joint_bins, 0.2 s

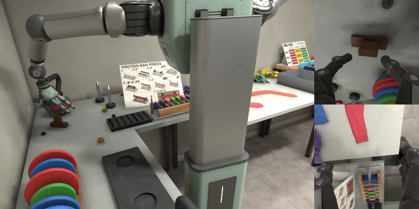R joints 128 62 -135 110 -74 12 -54, 476 -392 261, 1 0 -100, -99 -12 -1, 126, tips 0 -75 145, 23 74 147, 0 74 147, -23 74 147. L joints 90 74 -123 62 -57 22 -35, 451 651 95, 8 -13 -99, 48 87 -7, 54, tips 0 37 144, 23 -103 129, 0 -36 146, -23 -102 129. Torso joints 907. Base. Camera -686 367 548, 89 -23 -39, -26 -96 -4

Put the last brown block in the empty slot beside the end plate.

128 128 128 128 128 128 128 255 128 128 128 128 128 128 128 128 128 128 128 128 118 122 128 122 136 131 130 110 128 128 128 128 128 128 128 128 128 128 128 128 128 128 128 128
